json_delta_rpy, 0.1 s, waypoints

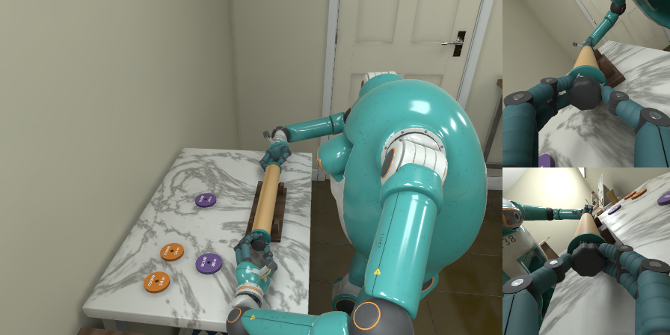R 333 -207 53, 2 100 1, 84 -1 -54, 29, tips 0 -23 145, 12 22 146, -12 25 146. L 338 198 53, -1 -100 2, -75 0 -66, 29, tips 0 24 145, 12 -22 147, -12 -23 147. Base. Camera 235 934 721, 13 -85 -51, -99 -14 -3

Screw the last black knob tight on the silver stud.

{"right": {"position": {"x": -1.1, "y": -0.3, "z": -1.6}, "rotation": {"roll": -0.5, "pitch": -0.1, "yaw": 0.5}, "grip": 0.25, "thumb": {"thumb_x": 0.0, "thumb_y": -1.5, "thumb_z": 0.0}, "index": {"index_x": 0.0, "index_y": 1.5, "index_z": 0.0}, "middle": {"middle_x": 0.0, "middle_y": 1.5, "middle_z": 0.0}}, "left": {"position": {"x": 1.1, "y": 1.0, "z": 0.1}, "rotation": {"roll": 0.0, "pitch": 0.1, "yaw": 0.0}, "grip": 0.24, "thumb": {"thumb_x": 0.0, "thumb_y": 1.6, "thumb_z": 0.0}, "index": {"index_x": 0.0, "index_y": -1.5, "index_z": 0.0}, "middle": {"middle_x": 0.0, "middle_y": -1.4, "middle_z": 0.0}}, "base": {"forward": 0.1, "left": -0.4, "turn_left": 0.0}}
